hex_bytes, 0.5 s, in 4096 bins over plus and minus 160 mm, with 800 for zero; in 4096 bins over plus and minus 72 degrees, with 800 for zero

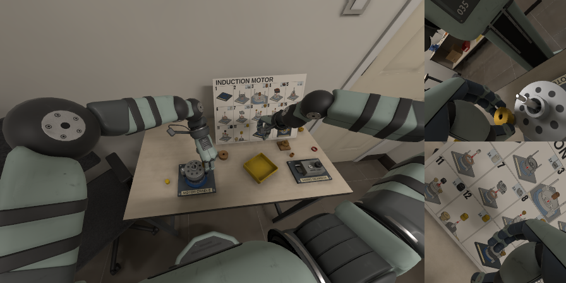R 215 449 412, 0 100 0, -14 0 99, 40, tips 13 13 105, 20 66 106, 6 66 105, -8 34 55. L -24 454 263, 1 100 0, -50 0 87, 18, tips 13 -23 104, 20 -54 105, 5 -53 105, -8 -36 47. Base. Head -16 51. Camera 562, 0 78 63, 100 0 0

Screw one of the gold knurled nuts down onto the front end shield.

8027FF7FE80080080081780080080080080080080080080080080080080780F7F280180A9E0F5D800800800800800800800800800800800800800800800800800
